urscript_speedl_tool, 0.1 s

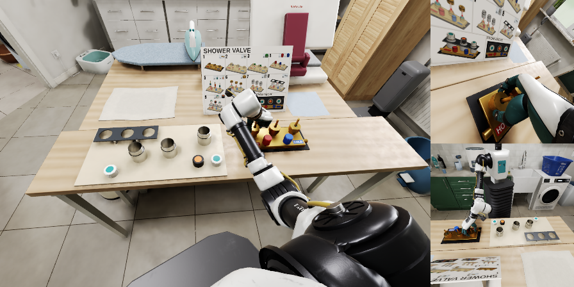R 178 565 545, -1 100 1, 77 0 64, 38, tips 15 20 124, 25 73 125, 6 73 125, -10 43 56, -22 42 51. Base. Camera 630, 2 78 63, 100 -2 0

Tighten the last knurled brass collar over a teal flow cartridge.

speedl(in_tool([0.006, -0.010, -0.008, 0.05, 0.04, 1.86]), a=5)
rq_move(193)
set_thumb([-0.002, -0.050, 0.020])
set_index([0.001, 0.019, 0.010])
set_middle([0.001, 0.020, 0.010])
set_ring([0.000, 0.000, 0.000])
set_little([0.000, 0.000, 0.000])
set_base([0.000, 0.000, 0.00])
